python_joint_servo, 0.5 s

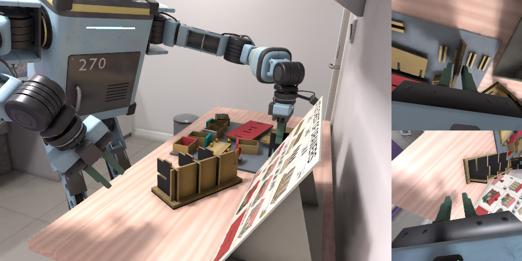R joints 91 57 -78 91 -72 64 -149, 529 -251 125, 5 57 -82, 8 81 58, 26. L joints 98 38 -84 67 80 -83 -132, 603 313 85, 0 1 -100, 32 -95 -1, 23. Torso joints 445. Base. Camera 1037 -539 426, -65 68 -33, 72 70 3
right.servo_j([1.590, 0.989, -1.367, 1.584, -1.248, 1.113, -2.609])
right.gripper.move(0.026)
left.servo_j([1.705, 0.666, -1.465, 1.175, 1.404, -1.453, -2.302])
left.gripper.move(0.023)
torso.move(0.445)
base.move(0.000, 0.000, 0.000)

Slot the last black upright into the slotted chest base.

left.servo_j([1.704, 0.666, -1.465, 1.176, 1.403, -1.452, -2.301])
left.gripper.move(0.003)
